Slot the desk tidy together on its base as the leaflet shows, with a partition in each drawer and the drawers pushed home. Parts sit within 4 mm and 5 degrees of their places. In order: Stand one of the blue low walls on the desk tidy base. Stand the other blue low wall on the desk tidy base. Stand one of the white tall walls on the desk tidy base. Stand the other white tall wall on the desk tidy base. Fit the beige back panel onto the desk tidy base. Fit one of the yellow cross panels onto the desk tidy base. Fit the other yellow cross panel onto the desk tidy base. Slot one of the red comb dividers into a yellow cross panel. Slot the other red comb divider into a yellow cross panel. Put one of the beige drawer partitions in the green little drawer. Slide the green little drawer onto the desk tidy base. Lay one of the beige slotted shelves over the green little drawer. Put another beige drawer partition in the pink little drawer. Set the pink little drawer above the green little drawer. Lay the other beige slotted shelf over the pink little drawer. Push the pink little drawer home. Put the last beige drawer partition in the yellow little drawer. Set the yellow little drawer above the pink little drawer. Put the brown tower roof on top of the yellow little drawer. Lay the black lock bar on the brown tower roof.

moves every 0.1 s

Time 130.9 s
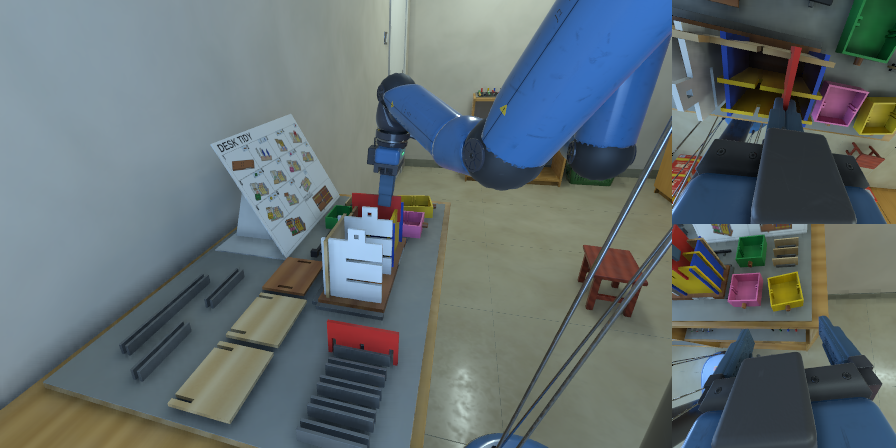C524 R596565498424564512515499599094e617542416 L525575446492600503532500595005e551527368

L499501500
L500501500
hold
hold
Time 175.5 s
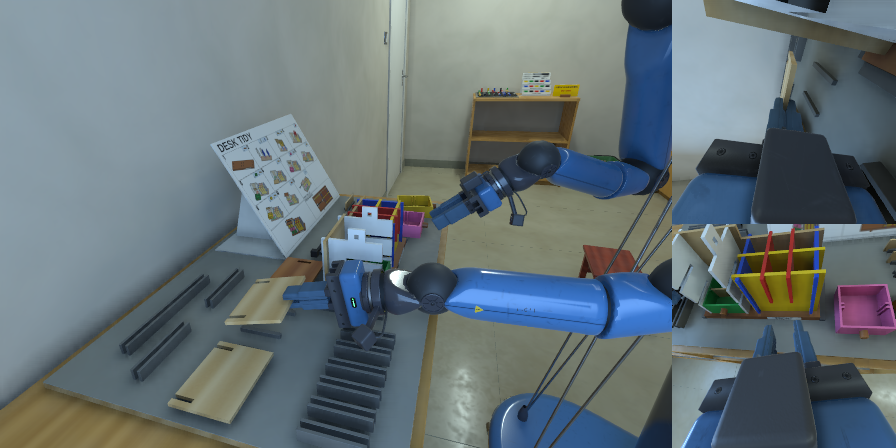C524 R551582437418557510512500599028e673566455 L478587380404518523517598495005e609569347

L548486480500494504500
L548486482500494504500
L549487484500495504500
L550487485500496504500
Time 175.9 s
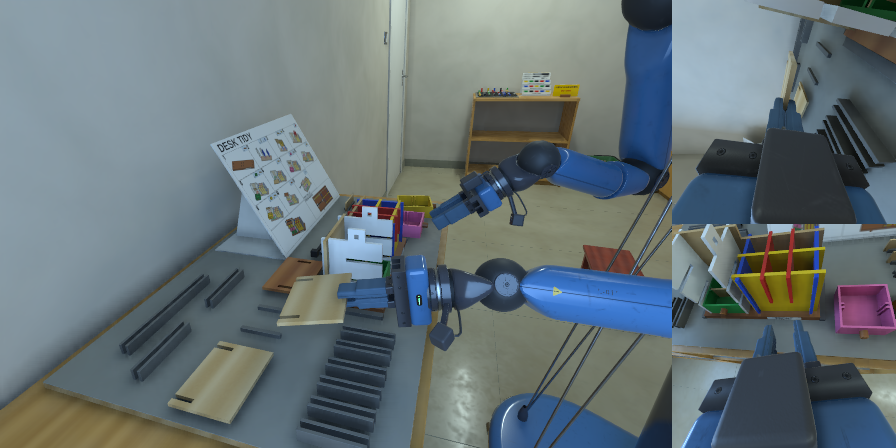C524 R551582437418557510512500599028e673566455 L497582372402514516513599496005e632568341

L550487487500497504500
L549489491500498504500
L548491496500500503500
L548493501500501503500
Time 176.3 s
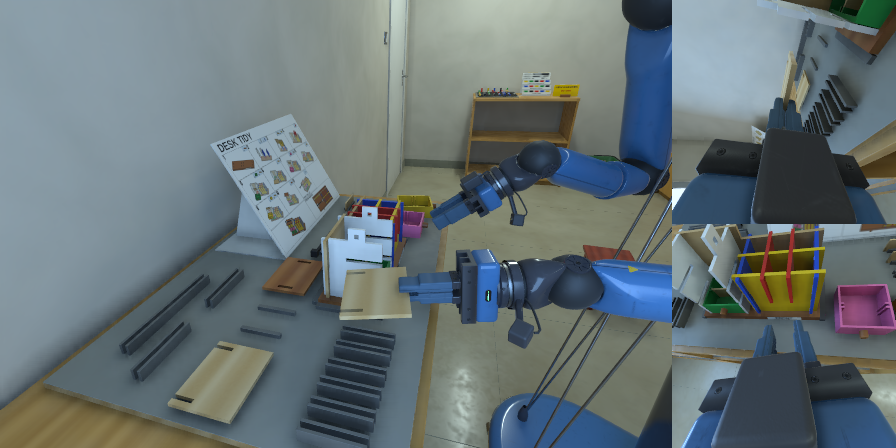C524 R551582437418557510512500599028e673566455 L519577367401509513509600496005e652561332

L545497507501502503500
L542500513501504503500
L538504519500505503500
L531510525501506503500
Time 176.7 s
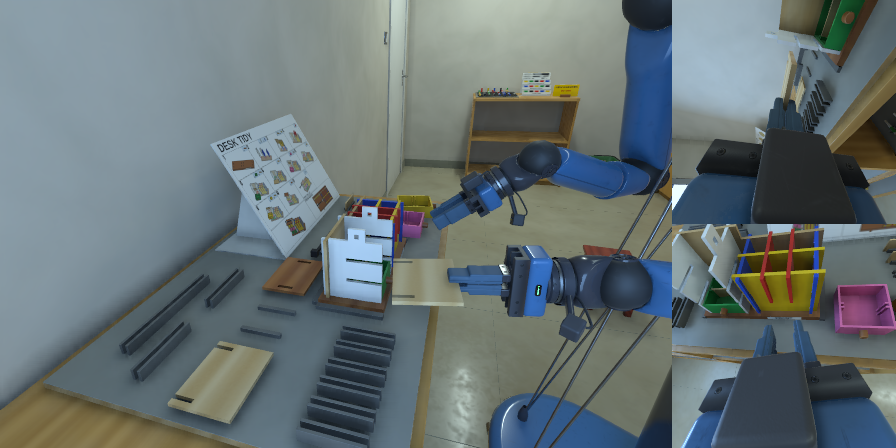C524 R551582437418557510512500599028e673566455 L541577373402504519503600497005e655553312

L524516531501506503500
L515522538501507502500
L507527544501508501500
L498526541501507501500
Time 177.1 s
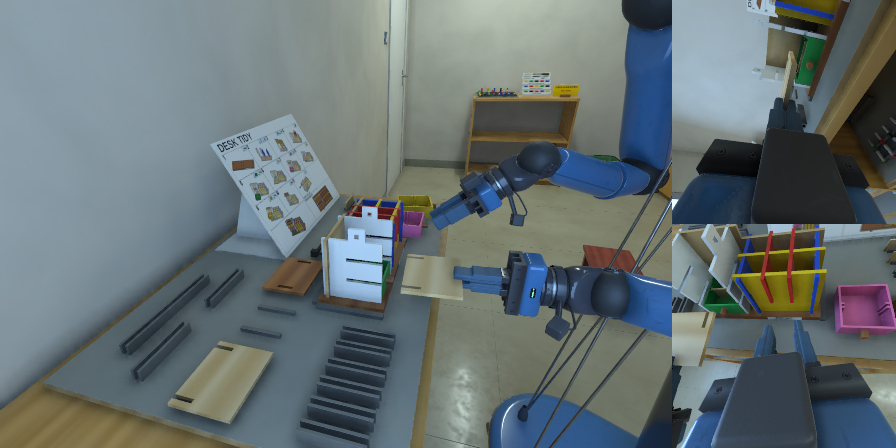C524 R551582437419557510512500599028e673566455 L546587390404500529500600499005e635557304

L490521534501505501500
L489512521
L493504508
L496501501
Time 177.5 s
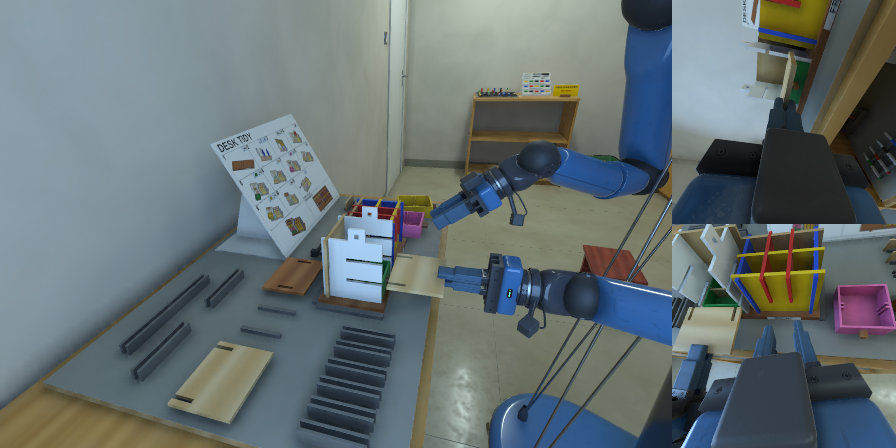C524 R551582437418557510512500599028e673566455 L543591398405499532499600500005e632562313

L498501500500501500500
hold
hold
L500499501
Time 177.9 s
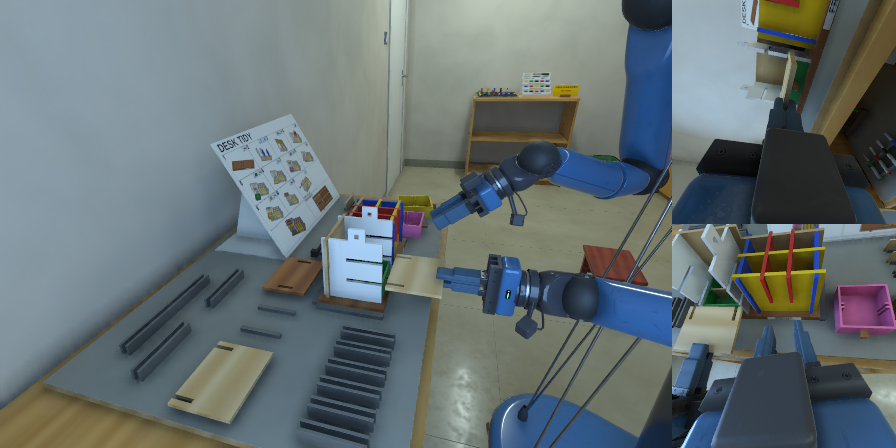C524 R551582437418557510512500599028e673566455 L542592398406499533499600500005e632562313

hold
hold
hold
L497499502
L494498505
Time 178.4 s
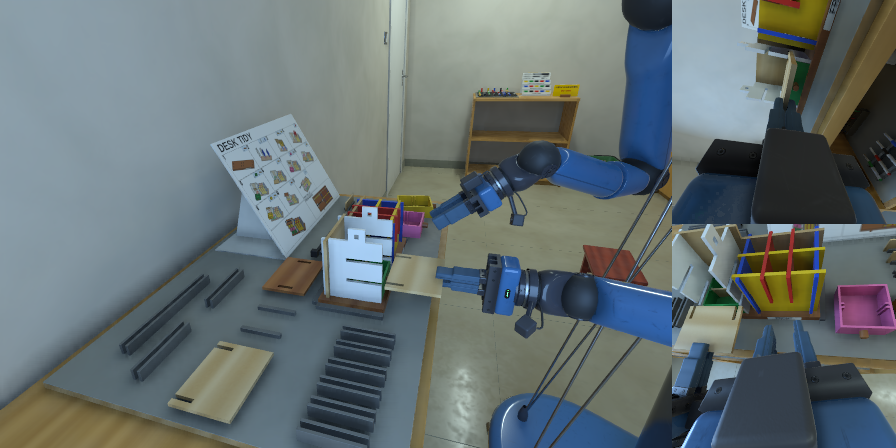C524 R551582437418557510512500599028e673566455 L542592398406499533499600500005e632562314

L495499505
L497500502
L498501500
L498501500
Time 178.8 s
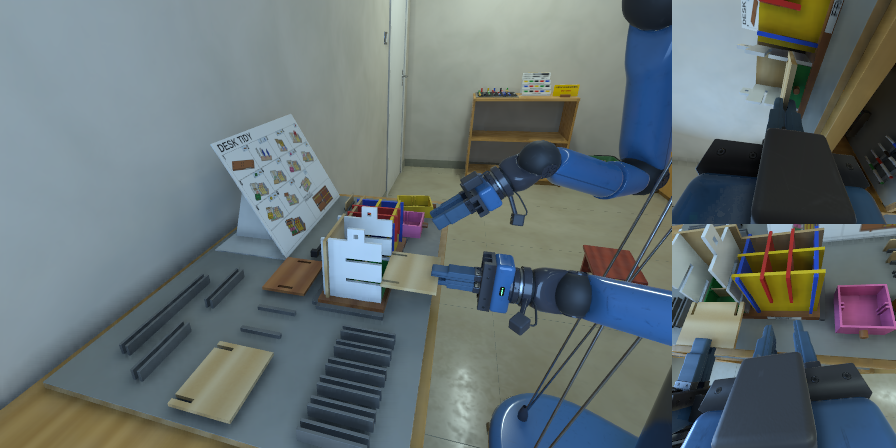C524 R551582437418557510512500599028e673566455 L541591400406499533499600500005e632563315

L498502501
L498502501
L497501501
L496499501
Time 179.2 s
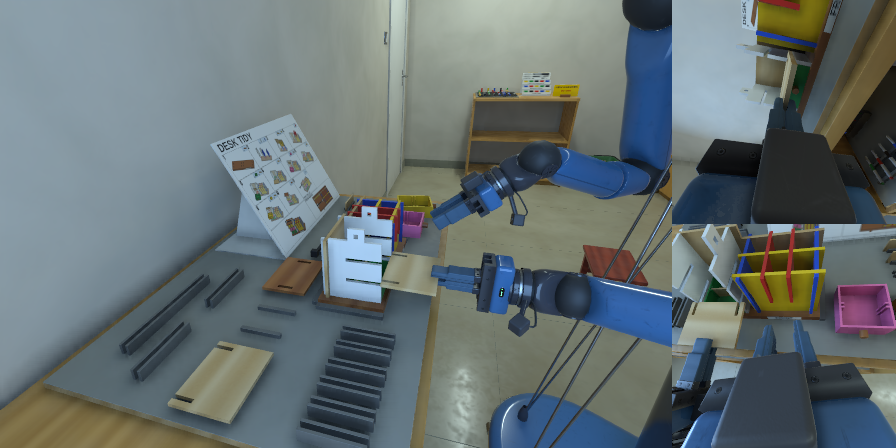C524 R551582437418557510512500599028e673566455 L541592400406498533498600500005e632563316

hold
hold
hold
hold
hold
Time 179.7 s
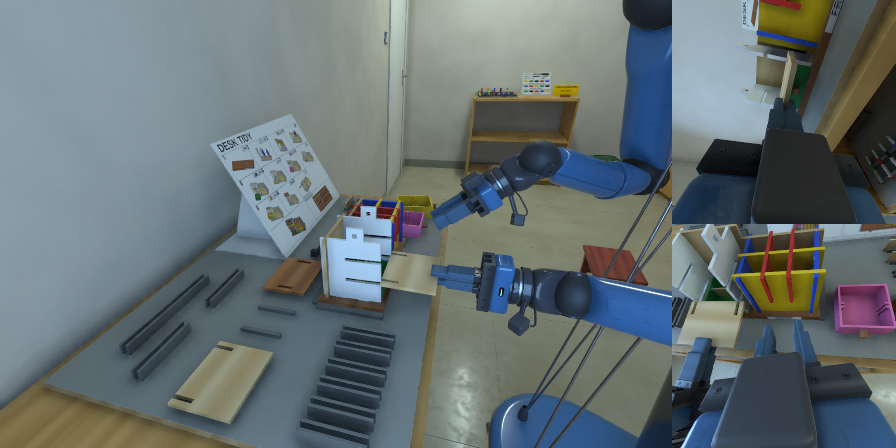C524 R551582437418557510512500599028e673566455 L540591400406498533498600500005e632563316

L501500500
L505500499
L505500498
hold
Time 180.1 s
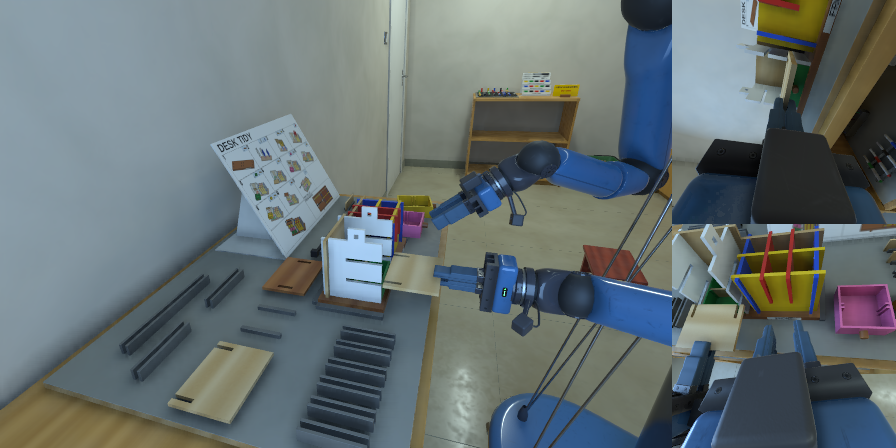C524 R551582437419557510512500599028e673566455 L542592399406499533499600500005e632562314

L502500499
hold
hold
hold
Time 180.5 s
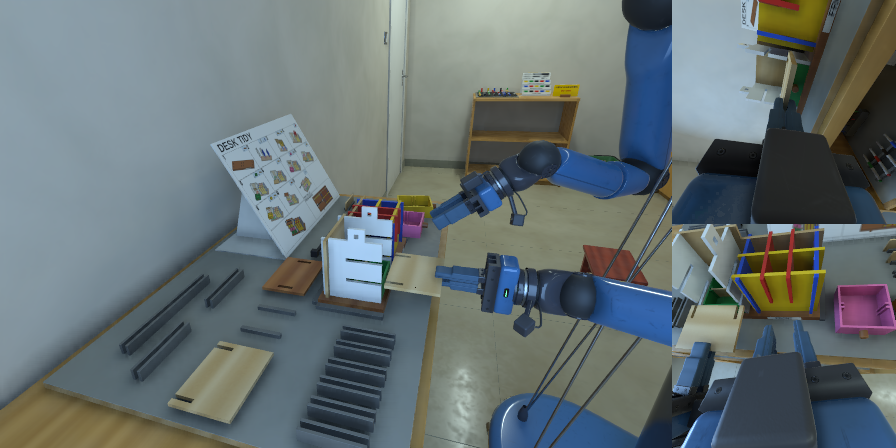C524 R551582437418557510512500599028e673566455 L542592399406499533499600500005e632562314

L497499501
L496498501
L496498501
L497499501
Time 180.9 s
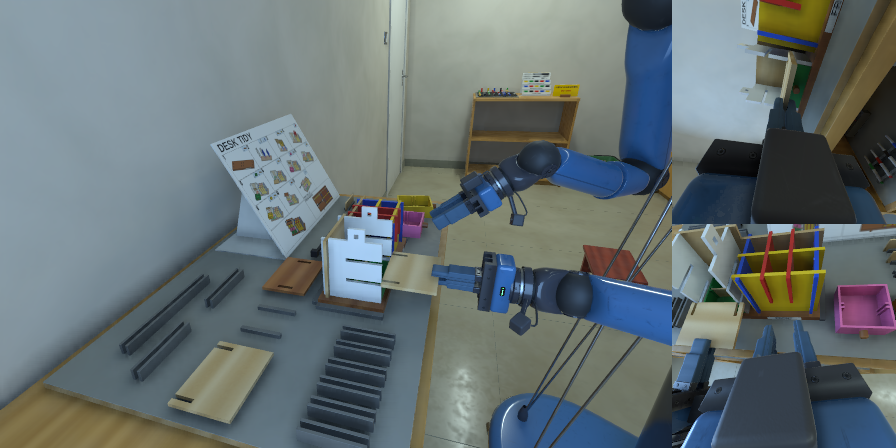C524 R551582437418557510512500599028e673566455 L540591399406499533499600500005e632562315

L498501501
hold
L498502501499500499500
L498502501
